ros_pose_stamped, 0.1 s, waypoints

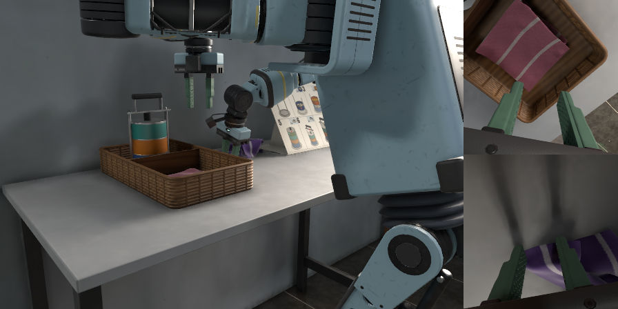R 527 20 19, 25 -2 -97, 97 0 25, 35. L 379 241 224, 0 0 -100, -86 -50 0, 40. Base. Camera -379 793 304, 74 -64 -22, -66 -76 0
right_pose: {position: {x: 0.5269, y: 0.0200, z: 0.0191}, orientation: {x: 0.702, y: 0.701, z: 0.079, w: 0.096}}
right_gripper: {position: 0.0350}
left_pose: {position: {x: 0.3790, y: 0.2410, z: 0.2239}, orientation: {x: -0.867, y: 0.498, z: 0.000, w: 0.003}}
left_gripper: {position: 0.0400}
base: {forward: 0.0000, left: 0.0000, turn_left: 0.000}

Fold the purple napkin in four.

right_pose: {position: {x: 0.5245, y: 0.0181, z: 0.0206}, orientation: {x: 0.702, y: 0.701, z: 0.077, w: 0.097}}
right_gripper: {position: 0.0362}
left_pose: {position: {x: 0.3799, y: 0.2407, z: 0.2242}, orientation: {x: -0.865, y: 0.502, z: -0.002, w: 0.003}}
base: {forward: -0.0002, left: 0.0002, turn_left: 0.000}
